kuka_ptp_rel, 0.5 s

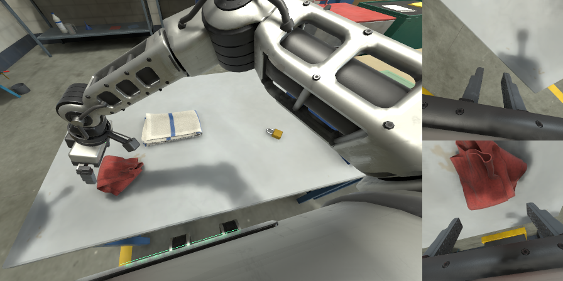R joints 102 -18 -115 74 -72 41 4, 372 245 96, 5 44 -90, -99 13 0, 108. L joints 62 96 -62 120 79 -83 -37, 351 454 149, 18 17 -97, -86 -45 -24, 31. Torso joints 409. Base. Head -14 54. Camera 111 -18 453, 57 -14 -81, -24 -97 0

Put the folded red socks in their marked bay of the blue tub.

R: PTP_REL {A1 -2.93, A2 0.32, A3 -0.54, A4 1.47, A5 -7.18, A6 -0.73, A7 7.46}
L: PTP_REL {A1 0.04, A2 0.00, A3 0.05, A4 -0.01, A5 0.04, A6 -0.08, A7 -0.02}
